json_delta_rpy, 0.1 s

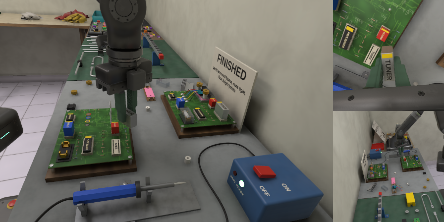R 492 73 103, 0 0 -100, 59 81 0, 17. Base. Camera 613 -329 361, -7 86 -51, 99 12 7

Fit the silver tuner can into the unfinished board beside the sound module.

{"arm": {"position": {"x": -4.5, "y": -9.7, "z": 0.1}, "rotation": {"roll": -0.1, "pitch": -0.1, "yaw": -8.8}, "grip": 0.00}}
